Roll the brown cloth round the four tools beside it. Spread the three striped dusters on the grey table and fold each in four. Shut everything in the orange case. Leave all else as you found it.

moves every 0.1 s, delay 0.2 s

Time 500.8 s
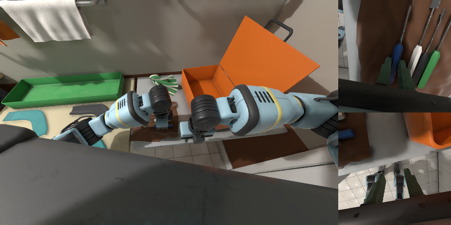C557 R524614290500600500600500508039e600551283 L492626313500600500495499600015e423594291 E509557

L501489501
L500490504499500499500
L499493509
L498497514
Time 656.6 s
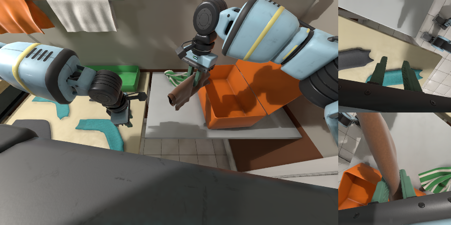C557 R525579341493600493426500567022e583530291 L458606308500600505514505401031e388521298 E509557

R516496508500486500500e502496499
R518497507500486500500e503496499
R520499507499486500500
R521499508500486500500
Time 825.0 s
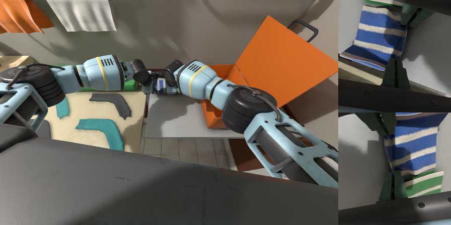C557 R499625371487593534498466594003e550557291 L478625371519592533503533406003e408553308 E509557

hold
R500501499 L500500500
R500501498500500500510 L500499499500500500510
R500500498500500500506 L500498498500500500506
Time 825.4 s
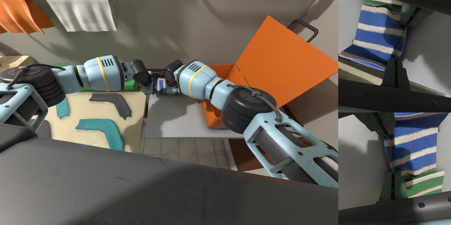C557 R499625371487594533498466594003e550557291 L478625370519592533502533406003e408553308 E509557

R500498498500500500505 L500498498500501500511
R500496498 L500498498
R500497497500500500504 L500498497500500500507
R501498496 L500497497
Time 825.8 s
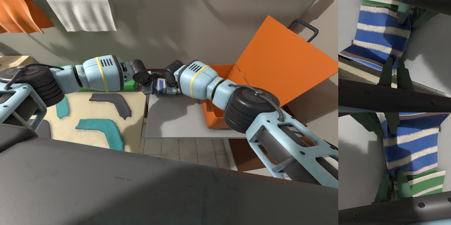C557 R499624369487594533498466594014e552557292 L478624369520592533502533406014e407553308 E509557

R500498495 L500498496
R500498494 L500498494e497495500
R500498493 L500499492
R501498492e510495502 L500499492
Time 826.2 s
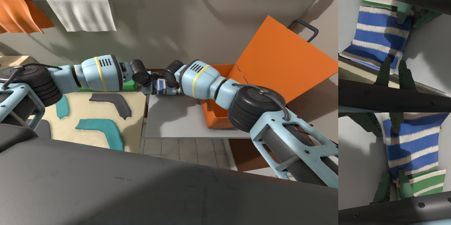C557 R499624367487594533498467594018e555556292 L478623367519592533502533406018e406552308 E509557

R500498492 L500499491
R500496492 L500497491
R500494491500500500503 L500494491500500500503
R500489492 L500489491
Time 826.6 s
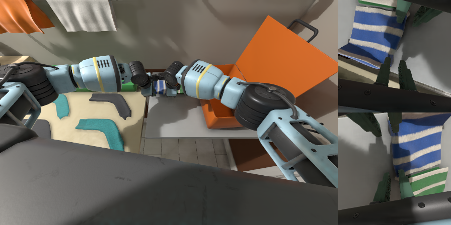C557 R499623363487594533498467594018e560555293 L478623364519592533502533406018e404551307 E509557

R500486492500500500505 L500486491500500500504
R500484490501500500500 L500485490
R501484489 L501484488501501500500
R501481485503500499500 L501482484503501500500
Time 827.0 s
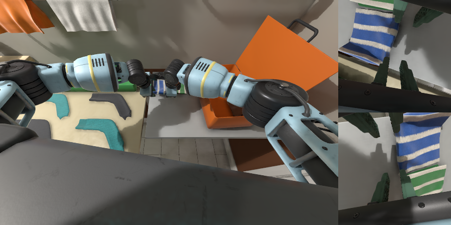C557 R500617359487593534498466594023e565552293 L478617360519592533502534406022e402548306 E509557

R502479481505500499500 L501480480504500500500
R502478478506500500500 L502478478505500499500
R502478478506501500503e519484499 L503477477506500499503
R502478478506501499500 L502478477506500500500
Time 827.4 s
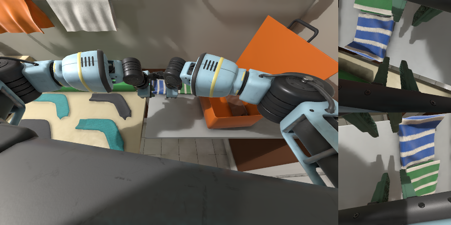C557 R500609351488591539498460592023e573547293 L479608352520590539502539408022e397545305 E509557

R502478479505500499500 L502478478506500500500e493489497
R502483483504500499500 L502483482504501500500
R501487488503500500500 L502488487503501500500
R501495493 L501495494
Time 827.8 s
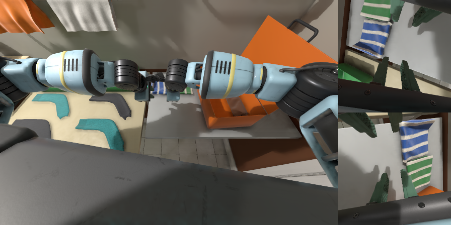C557 R501600342489588547498453588026e579540293 L480599343521586546501547412025e393541303 E509557

R500498498 L500498499
L500500500
hold
L500501501
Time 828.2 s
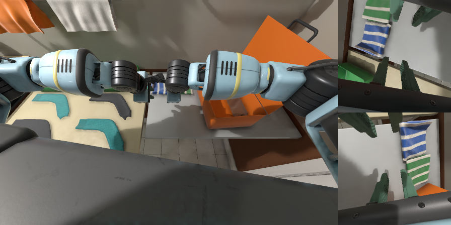C557 R501598340489587547498452588026e580540292 L480598341521586547501548412025e393541303 E509557

L501503508
L501507517499499500493
L502511526
L502513534499500500493
L502514538498500500500
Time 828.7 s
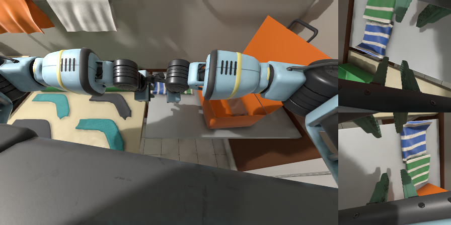C557 R501598341489587547498452588026e580540292 L480600346521586546502547412018e395542304 E509557

L502515538498500500495e516503508
L502515537
L502514537499499501500
R500500500 L503515535
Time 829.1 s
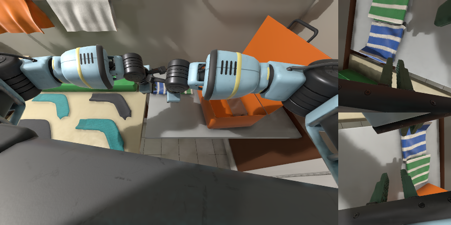C557 R501598340489587547498452588026e580540292 L481606362520587544502545411009e402544307 E509557

L504514534499499501500
L504515530498499502500
L505515526498499502491
L505515525498499503500
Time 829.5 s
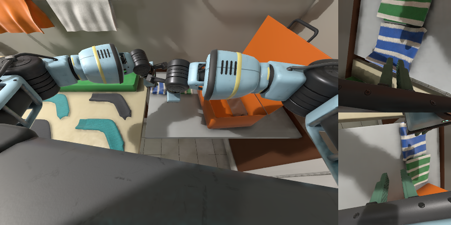C557 R501598340489587547498452588026e580540292 L482613377518589542502543410009e413548311 E509557

L505515524498498503500
L505514522499498503500
L504513519499498503500
L501511512499499503500
